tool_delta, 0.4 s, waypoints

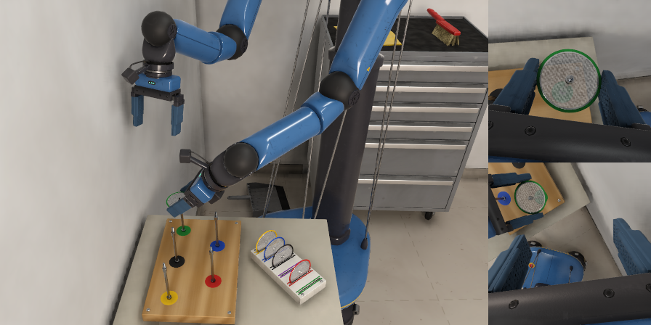R -210 546 908, -10 97 -20, -93 -2 38, 94. L -158 715 825, -67 71 22, 31 0 95, 67. Camera 843, 0 59 81, 100 0 0

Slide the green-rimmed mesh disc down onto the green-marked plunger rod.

R500500500 L497500503500500500519
